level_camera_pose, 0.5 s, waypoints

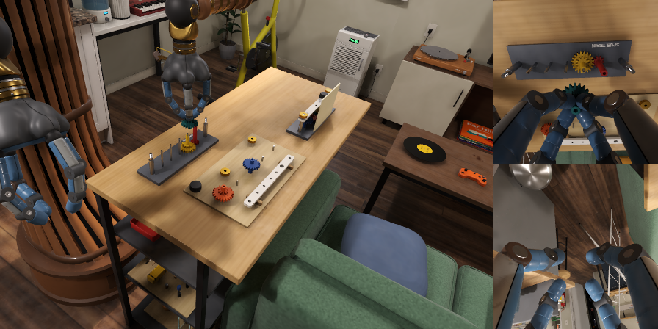R -271 455 397, 38 82 -43, 85 -49 -19, 49, tips 0 -35 179, 34 0 179, 0 34 179, -34 0 179. L -109 536 861, 7 100 -6, -17 7 98, 8, tips 0 14 179, 14 0 178, 0 -13 179, -13 1 179. Camera 703, 7 64 77, 99 -11 0
R432614349538582457585451481049t500500500i500500500m500500500r500500500 L473634465507600494483507598008t500500500i500500500m500500500r500500500

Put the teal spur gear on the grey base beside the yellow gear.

R432614349538582457585451481048i501500500 L466639464499600500484500599000t500492495i489500494m500512493r512500493
